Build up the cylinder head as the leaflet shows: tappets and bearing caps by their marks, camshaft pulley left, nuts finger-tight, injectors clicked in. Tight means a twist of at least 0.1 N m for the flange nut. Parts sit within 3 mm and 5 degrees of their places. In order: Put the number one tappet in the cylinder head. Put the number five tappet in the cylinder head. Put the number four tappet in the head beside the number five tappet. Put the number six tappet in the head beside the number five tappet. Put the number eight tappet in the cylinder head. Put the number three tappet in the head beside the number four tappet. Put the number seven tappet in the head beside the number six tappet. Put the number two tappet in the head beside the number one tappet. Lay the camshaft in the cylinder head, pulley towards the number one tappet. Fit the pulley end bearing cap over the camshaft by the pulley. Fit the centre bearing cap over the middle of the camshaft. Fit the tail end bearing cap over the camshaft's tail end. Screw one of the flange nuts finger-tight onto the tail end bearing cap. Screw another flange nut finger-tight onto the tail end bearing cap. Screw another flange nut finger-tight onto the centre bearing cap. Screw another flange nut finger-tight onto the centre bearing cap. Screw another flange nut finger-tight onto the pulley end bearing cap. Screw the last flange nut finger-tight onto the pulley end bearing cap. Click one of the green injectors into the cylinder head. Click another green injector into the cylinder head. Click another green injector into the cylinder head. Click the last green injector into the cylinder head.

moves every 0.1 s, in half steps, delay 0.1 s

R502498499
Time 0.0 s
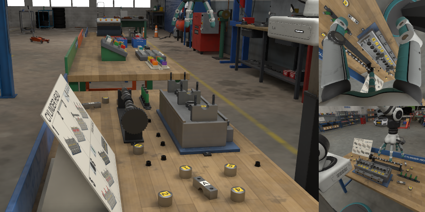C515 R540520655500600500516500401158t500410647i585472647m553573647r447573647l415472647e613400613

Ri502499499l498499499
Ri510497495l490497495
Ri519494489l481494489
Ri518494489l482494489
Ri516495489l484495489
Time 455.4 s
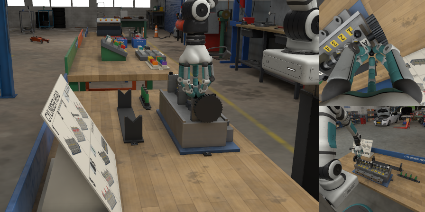C515 R532568543504600494405501467021t500481647i517494646m511514647r489515647l482495647e598440586

R501498502496396506500
R501498504496396508500
R503498503496396508500
R503498501496396508500
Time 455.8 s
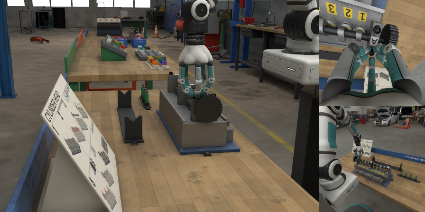C515 R532568544504600493455496411021t500481647i518494646m511514647r489515647l482495647e598440586

R501498502496396508500
R501498502496396506500
R503498503496396506500
R503498503495396508500
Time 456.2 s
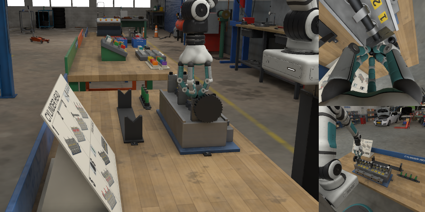C515 R532568543504600493521493403021t500481647i518494646m511514647r489515647l482495647e598440586

R503498503495396508500
R501496502496396508500
R501498502496396508500
R501498502498422505500
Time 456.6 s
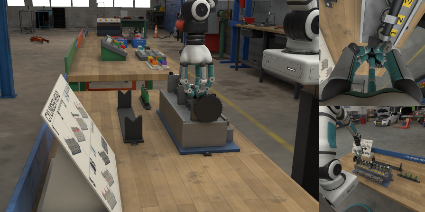C515 R532568543504600493588494454021t500481647i518494646m511514647r489515647l482495647e598440586

R501498504499464503500
hold
hold
R503498501m499500500
R503502501500498500500t500504500i497501500m497497500r503497500l504501500
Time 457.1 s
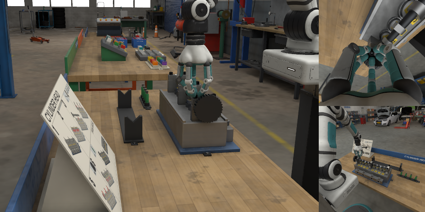C515 R532568544504600493597495478021t500481647i518494646m511514647r489515647l482495647e598440586

R501504502t500505500i495501500m496496500r503496500l505501500
R501504502t500505500m497495500r503496500l505501500
R501500502500506500500t500505500i495502500m497495500r503495500l505502500
R503498503500522500500t500501500i495502500m500499499r503495500l505502500
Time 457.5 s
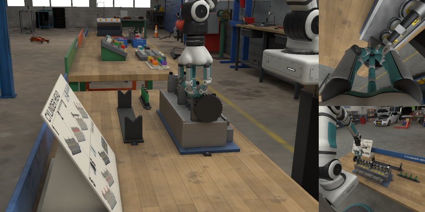C515 R532569543504600493597495478012t500486647i514495647m508512648r492511647l487496647e598440585

R503498501501542497500t500501499i498501499m498497498r502498499l502501499
R503500501502570495500t500507496i490504494m492490493r507491493l510503494
R501500502502594493500t500513492i484507488m488485489r510486488l517505488
R501500504504604492500i483508488m488485488r510485488
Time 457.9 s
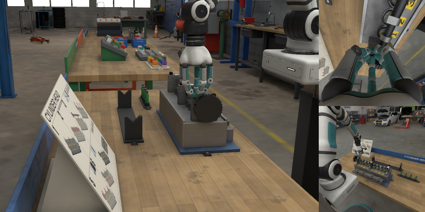C515 R532569543504600493581493442010t500487647i513494647m508510647r493510647l488496647e598440585

R503498503504606492500t500514491i481509486m487483486r511484486l519505487
R503498503504606494500t500515491i479509485m486480484r513482485l520506485
R503498503504606492500m486481485
R504496501504606492500i480510485r513483486l520505486
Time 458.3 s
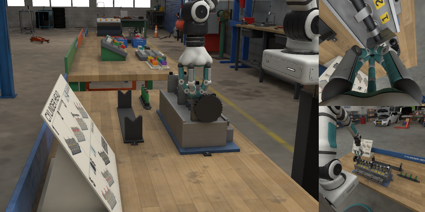C515 R532569543503600493516493402008t500488646i512494646m507510647r493509646l490497646e598440585

R504496501504606492500
R504496501504606492500
R504496501504606492500
R504496501504606492500i480511485m488480485l520504487
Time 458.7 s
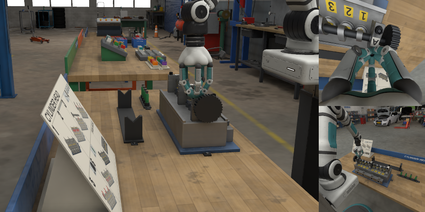C515 R532570544504600493441497419007t500488646i512494646m505511646r493508646l490497645e598440585

R504496501504606492500m491479486
R504496501502606493500
R504496499502608493500
R504496499504608492500i480512484m492478485l520503487
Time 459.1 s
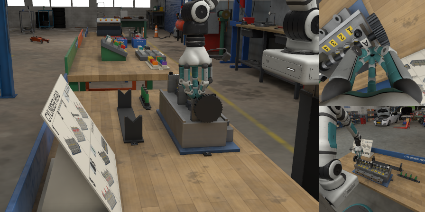C515 R532570544503600493401502485007t500488646i512494646m505511646r494509646l490497645e598440586

R504496499504606492500
R501498497502602493500i481515485r510482487l519500488
R501498497502592493500i481517484m487480485r507481487l519497489
R502496499502572495500m486483486r506480487l521493488
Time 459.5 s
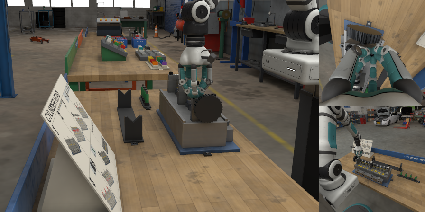C515 R532570544503600493418507557008t500488646i511496646m509507646r498511646l489502645e598440585

R504496499501538497500t500516490i481513485m485486487r505479487l522491488
R504496499499512498500r504479487l523490487
Rm484487487r504478487l523488487
R504496501498500501500
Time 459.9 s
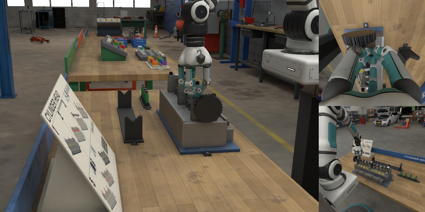C515 R532570544504600494435507576007t500488646i511496646m509506646r498511645l488502645e598440585

Ri482513485m484488487r503478487l524486487
hold
Rt500511494i487507491m490491492r504486492l517492491
Rt500503498i497502498m497498498r501496498l504498498
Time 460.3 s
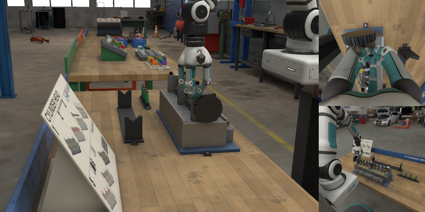C515 R532570544503600493435507576007t500487646i511496646m509506646r497511646l488501646e598440585

R504494499t500499500i500499500m501500500r500501500l500501500
Ri501500500l499500500
Rt500499500m500500499r499500500
R503494501i501500499m500500499r499500499l500498499
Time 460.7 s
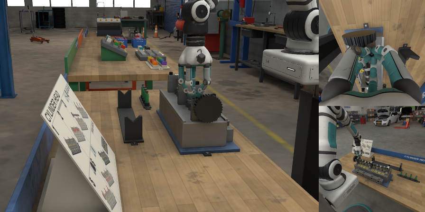C515 R532569543503600493435507576012t500486647i513495646m511508647r497513646l486503646e598440586

R503494501t500496500i503499500m501502499r498501499l497497500
R503494501t500495500i505498500m502506499r494503499l495494500
Rm501508500r492503500l494493500
R501496502i503499501m500506501r492503500l497495501
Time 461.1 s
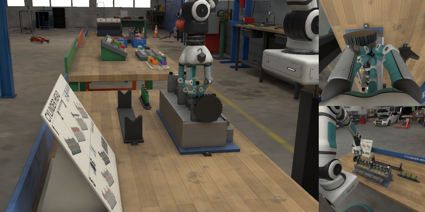C515 R533569543504600493435508576018t500482647i516494646m512511645r494515646l483498646e598440586

Rr496500501l499497501
Rr499499501
hold
Rt500502500i498501500m498498500l502500500
R501502504500498500500t500505500i495502500m497496500r502497500l505501500
R501504504500496500500m497496500r503496500
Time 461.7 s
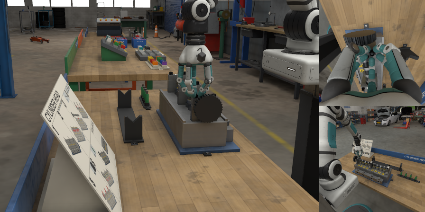C515 R532568543504600493435508576023t500481647i518494647m512516647r488516647l481494647e598440586

R501504502500500500500t500505500i495502500m497496500r503496500l505501500
R503500501500510500500t500505500i495502500m497496500r503495500l505502500
R503498501499526498500t500505500i495502500m497496500r503495500l505502500
R503500503501546497500t500501500i494502500m499500500r500499500
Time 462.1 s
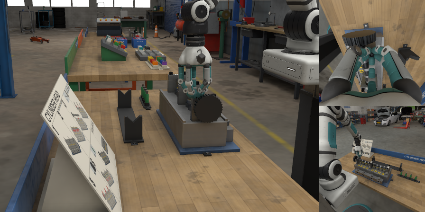C515 R532569543504600493436507577013t500487647i513496647m509511647r491513647l486495647e598440585

R503500503502572495500t500505497i492502495m495494495r505493495l507502495
R503500503504590492500t500511493i484506489m488487490r510486489l516504490
R503500503504600492500t500517489i477509481m483481483r515477482l523506483
R503500501504602492500t500518488i476511481m482482483r512474481l523505484
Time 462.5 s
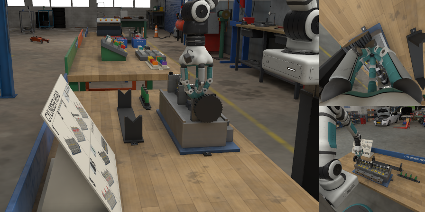C515 R532569543504600493480507598012t500488647i511494648m510509647r494515648l488497647e598440586

R503500501502600493500i477513481m483483484r508472481l523502484
R504498501502596495500t500517489i478511483m483485485r508480486l525497484
R504498501502588495500i479513484m482487486l526494485
R504496501502572495500i481514484m480489486r505481489l526490485
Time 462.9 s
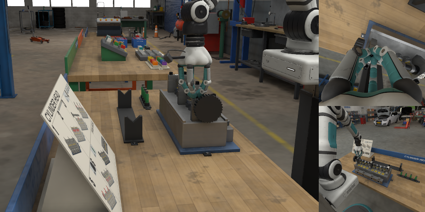C515 R532570544504600493543505590007t500489646i509494646m510505645r499512645l487503646e598440585

R503496501501540496500i481516484m477490486r502481490l526488485
Ri482517484m476491485r499480491l525497484
Rm475491485r497480491
Ri484514486m478488484r499478488l521512484
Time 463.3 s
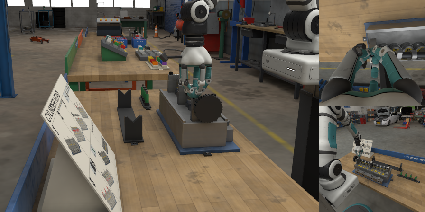C515 R532569544503600493576502565007t500489646i507494645m510504645r504512643l490493646e597440585

R512498498500500500500t500510494i488507492m489491491r503486492l513509491
R512496498t500502499i497501499m498498499r501497499l503502499
Rt500499500i500499500m502500500r501500500l499500500
R510496498m501500500r499501500l499500500
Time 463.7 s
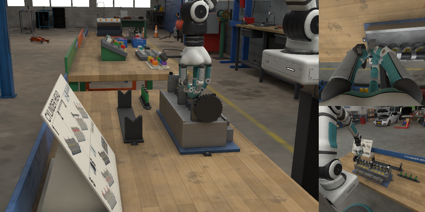C515 R531569544503600493577502564006t500490646i509496646m509505645r504512644l493490645e598440586

R508496499t500501498i499500498m500501499
R504496501t500501498m499501499r498501500l501500498
Rt500499499i499501498m500503499r497503500l499500498
R503496501t500496500i503500499m500506500r493504501l496501499
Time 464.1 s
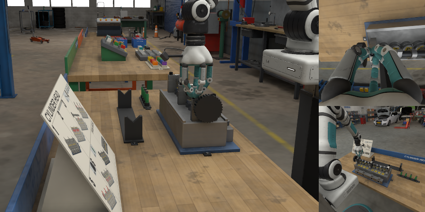C515 R532569543503600493576502564013t500486647i513493647m513506646r503514644l488489647e598440586

Rt500495500i505501499r493504502l496502500
Ri505501499m500505500r490500502
Ri504501501m499504501r492499502l497504501
R501496504i502500501m498503501
